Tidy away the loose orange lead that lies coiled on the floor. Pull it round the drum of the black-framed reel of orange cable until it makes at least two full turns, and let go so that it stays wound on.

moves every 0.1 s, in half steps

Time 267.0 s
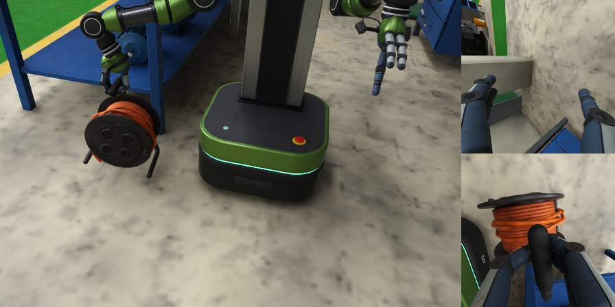C537 R416666540487599502402486513000t500498643i512502644m488502644e486583560 L597594449483564425515577563126t500575645i512426647m488426647e601581557

R495474487498550496500
R493480487498552496500
R495480487496552496500
R495480487497552494500
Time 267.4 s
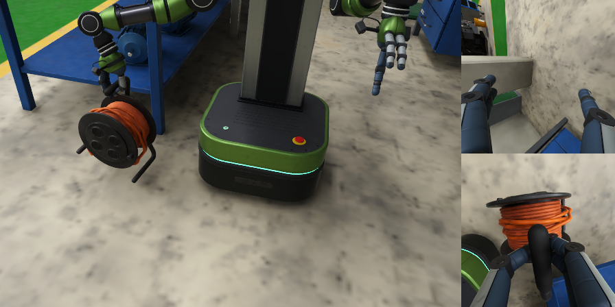C537 R414665538490599505410489542000t500498644i512502644m488501644e485583560 L597594449483564425515577563126t500575645i512426647m488426647e602581557

R495480487495554493500
R493482487495554493500
R493482487493554495500
R489480489493552495500
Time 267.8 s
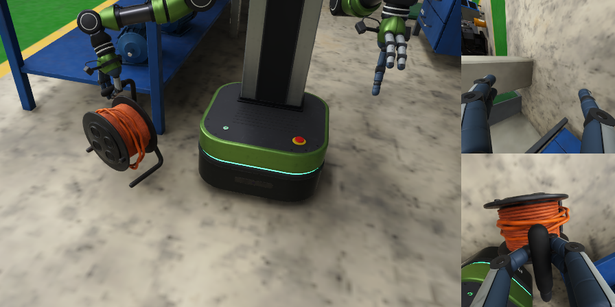C537 R414665536495600505426493566000t500498643i512502644m488502644e485583560 L597594449483564425515577563126t500575645i512426647m488426647e601581557

R487486490493552495500
R487486490493552495500
R487486490492554497500
R489482493492554497500
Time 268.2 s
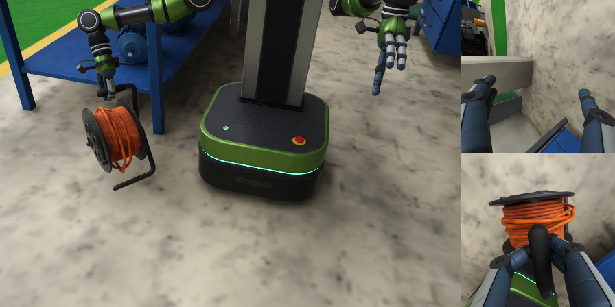C537 R411666534499600503447497585000t500498643i512502644m488501644e484583560 L597594449483564425515577563126t500575645i512426647m488426647e601581557

R489480495494554497500
R486480496494552499500
R486480496496552500500
R484480496496554502500
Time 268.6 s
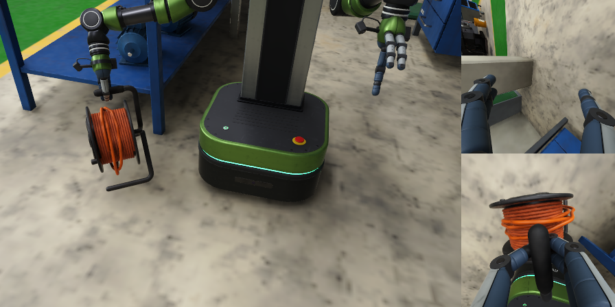C537 R410666534500600501473499596000t500498643i512502644m488501644e486583561 L597594449483564425515577563126t500575645i512426647m488426647e601581557

R484480498498554502500
R482480500498554502500
R484480502498554502500
R483482504498552502500
